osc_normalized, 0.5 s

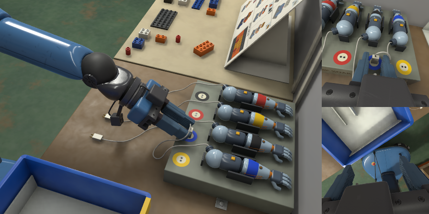R 458 59 175, 0 0 -100, 0 -100 0, 94. L 592 440 66, 81 35 -47, 40 -92 0, 27. Camera 822 59 576, -44 55 -71, 75 66 5

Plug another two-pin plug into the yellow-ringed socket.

[0.001, 0.001, 0.000, 0.000, 0.000, 0.000, -1.00, -0.199, -0.020, 0.134, -0.121, 0.290, 0.002, 0.22]
